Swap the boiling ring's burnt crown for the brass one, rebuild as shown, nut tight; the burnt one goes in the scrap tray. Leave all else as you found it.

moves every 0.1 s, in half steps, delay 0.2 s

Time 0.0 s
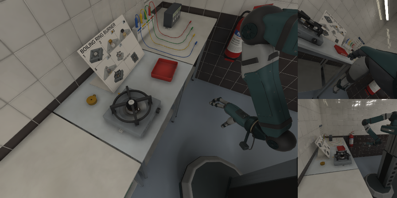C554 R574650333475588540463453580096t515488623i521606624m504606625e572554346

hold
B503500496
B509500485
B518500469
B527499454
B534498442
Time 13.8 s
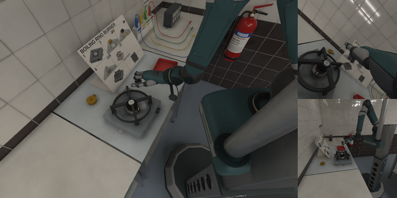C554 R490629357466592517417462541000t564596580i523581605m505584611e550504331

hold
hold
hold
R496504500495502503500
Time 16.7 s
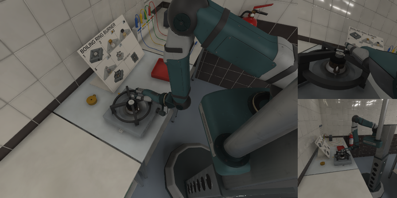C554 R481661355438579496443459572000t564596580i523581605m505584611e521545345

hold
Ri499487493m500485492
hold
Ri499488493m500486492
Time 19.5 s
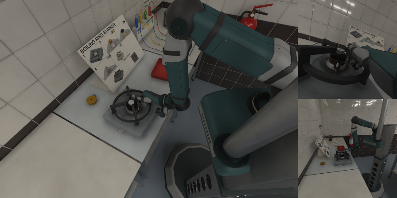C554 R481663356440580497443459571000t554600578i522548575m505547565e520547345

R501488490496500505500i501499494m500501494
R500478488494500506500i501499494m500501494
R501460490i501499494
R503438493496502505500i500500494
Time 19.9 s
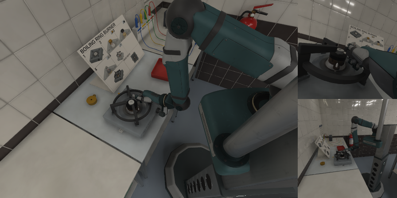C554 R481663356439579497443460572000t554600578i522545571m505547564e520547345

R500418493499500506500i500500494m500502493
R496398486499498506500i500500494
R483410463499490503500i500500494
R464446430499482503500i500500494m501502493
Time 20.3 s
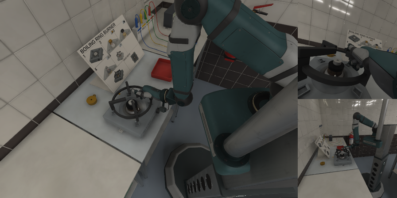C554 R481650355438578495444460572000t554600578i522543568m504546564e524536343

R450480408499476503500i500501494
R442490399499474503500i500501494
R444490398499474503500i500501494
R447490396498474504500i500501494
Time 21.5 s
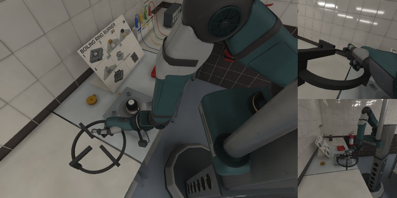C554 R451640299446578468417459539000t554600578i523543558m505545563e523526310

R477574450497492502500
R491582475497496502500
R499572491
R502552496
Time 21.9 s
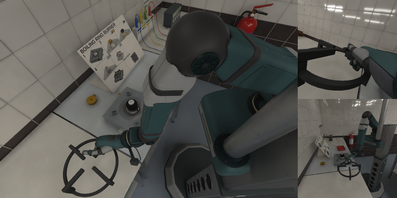C554 R444653286449578464414459531000t554600578i523543558m505545563e517537302

R502528499i500503498
hold
hold
hold
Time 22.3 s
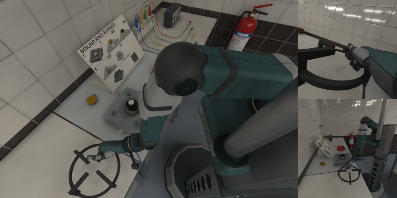C554 R443663286449578464415458531000t554600578i523543558m505545563e512549301

hold
R502494496
R504492495497500502500
hold
R504492495
hold
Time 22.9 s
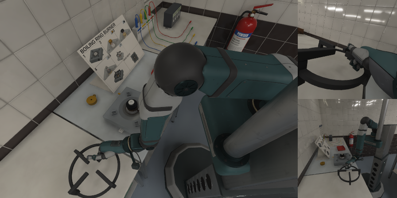C554 R444663285448577463415458531000t554600578i523543558m505545563e512549301

hold
R497512499
R492532503
R493544504500500500500
R493542504
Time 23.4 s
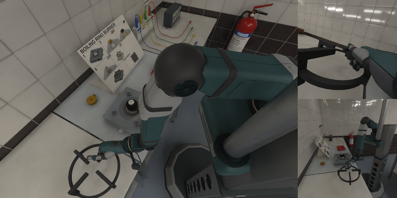C554 R443664285448577463415458531000t554600578i523543558m505545563e511550301

R498532501
R502520499
R503508501
R504500500m500502493
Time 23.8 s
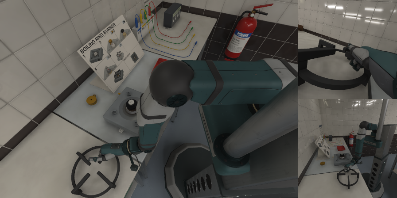C554 R441674286449578464415458531000t554600578i523543558m505545563e509560301

hold
hold
R503494501498500501500
hold
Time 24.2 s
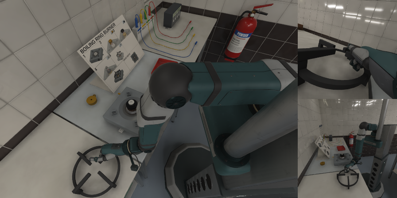C554 R441675287449578465415458531000t554600578i523543558m504544563e509561301

hold
hold
hold
hold
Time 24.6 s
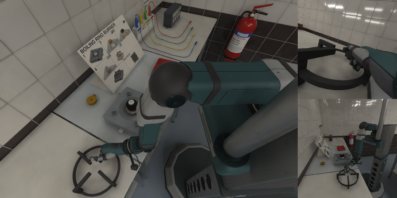C554 R441675287449578465415458531000t554600578i523543558m504544563e509561302

hold
R501500497500500500500i500501498m501501496
Rt504498501i499501515m501502515
Rt508496502i499516537m501521539
Rt509496502i500532543m500533544
Rt507497501i501539533
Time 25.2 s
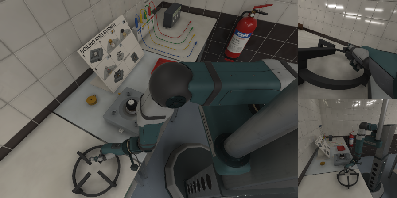C554 R441675287449579465415458531000t554600578i523542559m505544564e509561302

Ri501521513
Ri500508502m500508503
Rm500503501
hold
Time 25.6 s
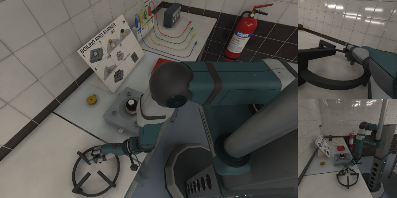C554 R441675287449578465415458531000t563596580i523576604m505575608e509560301

hold
R502486499498500501500
R503466498
R502442499
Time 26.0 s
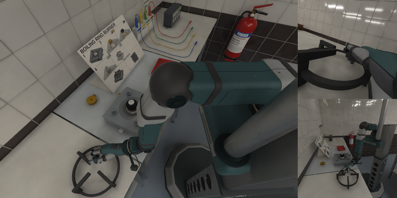C554 R441675287449578465415458531000t564596580i523576603m505578609e509560301

R503428501499500498500
R503434501
R503452501
R500476500
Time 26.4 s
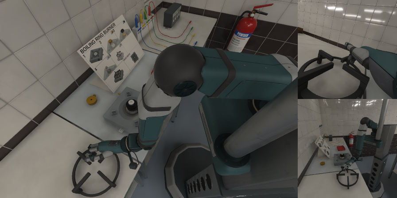C554 R441662286449578464415458531000t564596580i523576603m505578609e511550301

hold
hold
hold
hold
hold
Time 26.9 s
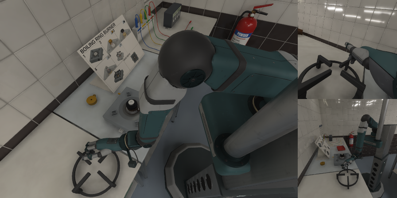C554 R441658286449578464415459531000t564596580i523576603m505578609e513544301

R501500502
hold
R501500502
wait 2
Rt503497502i500501503
R500500500t512479514i499506513m500492496
Rt507448533i496517521m500478487
Rt481420542i494522518m501470475
Rt443412532i494522508m501475472
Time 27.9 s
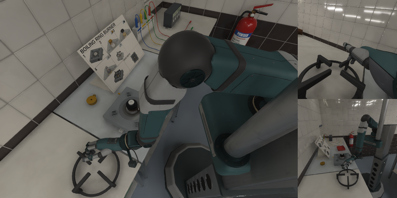C554 R442658286449578464415459531000t571586587i522580611m505574607e513544302

Rt445438515
Rt463465500
Rt486486497m501498495
Rt495494498
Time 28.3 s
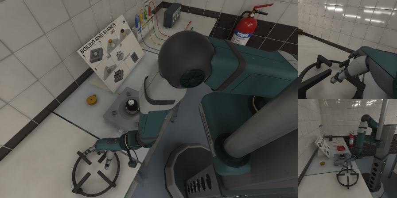C554 R442658286449578464415458531063t524497626i516605624m506545578e513544302

Rt497498499m500499498
R500494504500500500500t498512501i499487501m500499499
R504478514500502500500t499515501i499483501
R510458527500506500500t500515501i500485501
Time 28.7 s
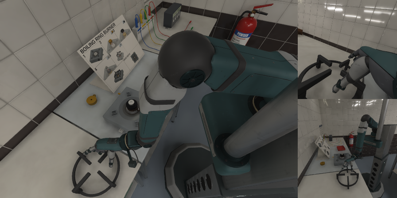C554 R442658286449578464415459531071t516489623i516605624m506544575e513544302

R515436545500508500500t500503500i500497500
R521428562504510495500t500517500i501484500m500500498
R525436579511510488500t500506500i500495500m499500500
R526452588517510482500t501520499i501482499m500500498
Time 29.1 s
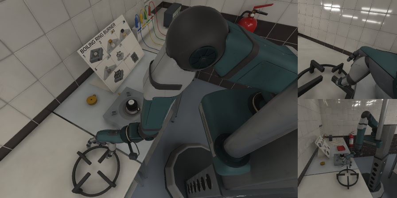C554 R444648294447578467416459535049t515503624i515589625m506543574e517536305

R526478588518508476500t500495500i500507500m500500501
R524498585519504474500
R523506583519502471500
R522508581519502471500
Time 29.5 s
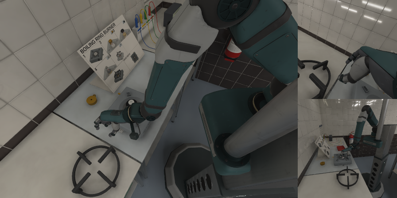C554 R449640312457588479413466536032t516514625i516579626m506543573e526522313

R523508583516500470500
R523508583515500471500
R523508583512500471500
R522510581510498472500
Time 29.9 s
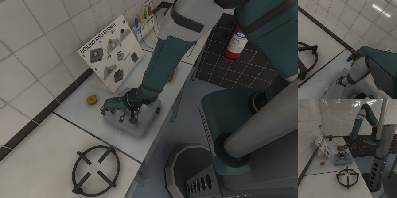C554 R454642329477597492408481533044t515506625i515587625m506543574e530518320

R520516575509498473500
R517524563508498478500
R509532540504498488500
R504532517
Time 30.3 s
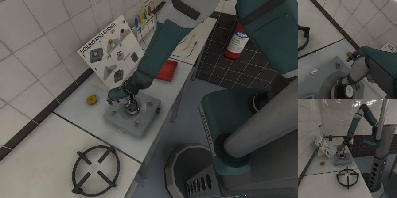C554 R459646345496600499405497531044t515506625i515587625m506543574e532517327

R503520505
R501506502500500500500
hold
hold
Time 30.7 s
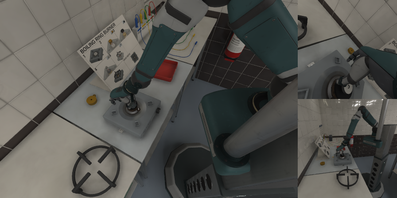C554 R460651348500600500405500531044t515506625i515587625m506543574e529521330

R506500517500504500500
R514498529500508500500
R521498525
R523498514500504500500
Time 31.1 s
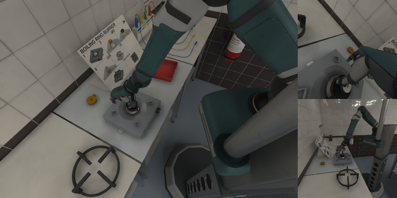C554 R461651350500600500405500533044t516506625i515587625m506543574e530521331

R524500511t492499499
R521500515500502500500t490498499
R511500521500504500500t488499499
R499500524500504500500t488503499
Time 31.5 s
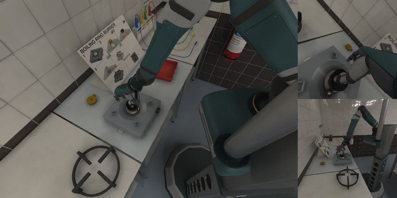C554 R465651353500600500407500536045t524505624i515587625m506543574e531520333

R488498522t490506500
R482498516t493507500
R478498510t498507500
R475500502t501508500
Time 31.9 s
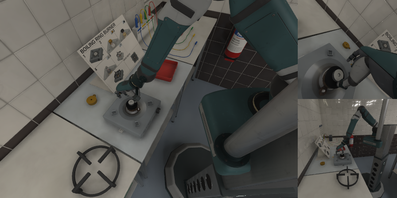C554 R465651358500600500408500538048t510502623i515587625m506543574e532520335

R477498494501498502500t505507501
R481498486500496500500t507506501
R489500479500496500500t509504501
R498502475500496500500t510501501
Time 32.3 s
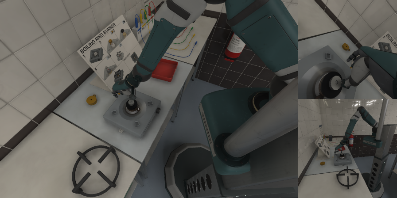C554 R461650358500600500407500537041t505509623i515587625m506543574e531522335

R510502475t511496502
R520502480500498500500t511491502
R528504489500500500500t511486501
R533506495t507482500
